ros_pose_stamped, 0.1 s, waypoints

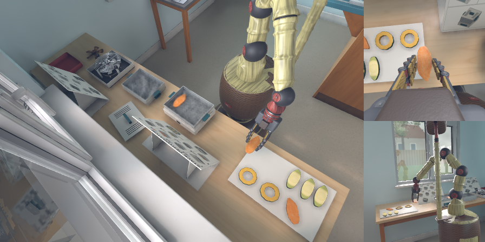R 412 346 866, 40 5 -91, 12 -99 0, 46. Base. Camera 851 485 1780, -25 -45 -86, -76 64 -11
pose: {position: {x: 0.4119, y: 0.3460, z: 0.8661}, orientation: {x: -0.976, y: -0.058, z: -0.208, w: 0.014}}
gripper: {position: 0.0459}
base: {forward: 0.0000, left: 0.0000, turn_left: 0.000}

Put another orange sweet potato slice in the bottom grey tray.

pose: {position: {x: 0.4320, y: 0.2280, z: 0.8806}, orientation: {x: -0.977, y: -0.049, z: -0.208, w: 0.009}}
gripper: {position: 0.0441}
base: {forward: 0.0003, left: -0.0006, turn_left: 0.000}
